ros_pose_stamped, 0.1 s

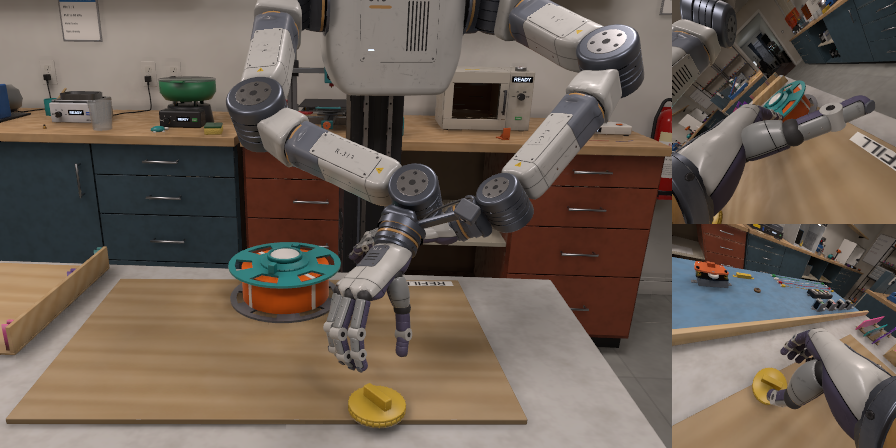R 708 -139 891, 33 5 -94, 53 -84 14, 61, tips 15 9 124, 21 85 126, 4 84 125, -13 85 121, -28 87 110. L 435 -61 880, -14 -35 -93, 35 86 -37, 82, tips 120 -12 55, 21 -108 123, 1 -110 125, -13 -120 116, -34 -118 92. Base. Camera 1322 -275 1280, -94 12 -33, 12 99 1
right_pose: {position: {x: 0.7081, y: -0.1393, z: 0.8907}, orientation: {x: 0.944, y: 0.286, z: 0.165, w: 0.026}}
right_gripper: {position: 0.0605}
right_thumb: {thumb_x: 0.0149, thumb_y: 0.0090, thumb_z: 0.1244}
right_index: {index_x: 0.0212, index_y: 0.0846, index_z: 0.1255}
right_middle: {middle_x: 0.0039, middle_y: 0.0845, middle_z: 0.1255}
right_ring: {ring_x: -0.0125, ring_y: 0.0846, ring_z: 0.1215}
right_little: {little_x: -0.0277, little_y: 0.0872, little_z: 0.1096}
left_pose: {position: {x: 0.4351, y: -0.0607, z: 0.8801}, orientation: {x: -0.189, y: -0.963, z: 0.187, w: 0.036}}
left_gripper: {position: 0.0817}
left_thumb: {thumb_x: 0.1200, thumb_y: -0.0123, thumb_z: 0.0549}
left_index: {index_x: 0.0214, index_y: -0.1077, index_z: 0.1234}
left_middle: {middle_x: 0.0012, middle_y: -0.1103, middle_z: 0.1246}
left_ring: {ring_x: -0.0135, ring_y: -0.1198, ring_z: 0.1163}
left_little: {little_x: -0.0345, little_y: -0.1175, little_z: 0.0919}
base: {forward: 0.0000, left: 0.0000, turn_left: 0.000}

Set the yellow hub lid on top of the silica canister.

right_pose: {position: {x: 0.7226, y: -0.1380, z: 0.8671}, orientation: {x: 0.952, y: 0.285, z: 0.111, w: 0.018}}
right_gripper: {position: 0.0608}
right_thumb: {thumb_x: 0.0150, thumb_y: 0.0091, thumb_z: 0.1244}
right_index: {index_x: 0.0212, index_y: 0.0847, index_z: 0.1255}
right_middle: {middle_x: 0.0039, middle_y: 0.0843, middle_z: 0.1254}
right_ring: {ring_x: -0.0125, ring_y: 0.0848, ring_z: 0.1215}
left_pose: {position: {x: 0.4347, y: -0.0610, z: 0.8803}, orientation: {x: -0.189, y: -0.963, z: 0.187, w: 0.036}}
left_thumb: {thumb_x: 0.1201, thumb_y: -0.0122, thumb_z: 0.0550}
left_index: {index_x: 0.0215, index_y: -0.1102, index_z: 0.1220}
left_middle: {middle_x: 0.0010, middle_y: -0.1102, middle_z: 0.1248}
left_ring: {ring_x: -0.0133, ring_y: -0.1189, ring_z: 0.1163}
base: {forward: 0.0000, left: -0.0001, turn_left: 0.000}
